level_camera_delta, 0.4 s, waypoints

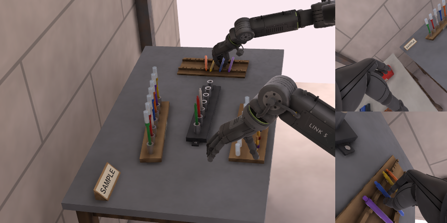R 115 1101 1932, 6 97 25, -97 0 25, 0, tips 13 29 105, 13 48 106, 5 36 62, -8 34 55, -18 33 50. L 80 812 1006, 0 100 0, 97 0 -22, 81, tips 13 10 103, 18 -89 104, 3 -90 105, -11 -90 102, -24 -88 86. Base. Camera 1929, -5 56 83, 100 9 0

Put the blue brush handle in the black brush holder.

R500483499499500500499t500506498i501492497m500500498r500500497l500500498 L500500500 B500500500
